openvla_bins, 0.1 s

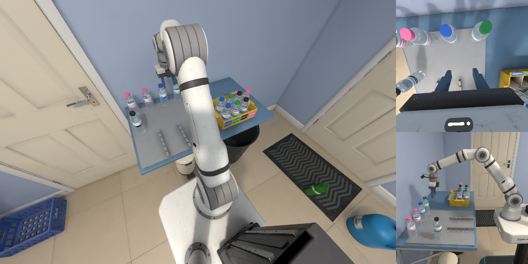R -172 -286 791, -4 53 85, 89 -37 27, 50. Base. Camera 692, 0 -60 -80

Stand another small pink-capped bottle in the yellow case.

110 125 130 129 127 129 117 128 128 128
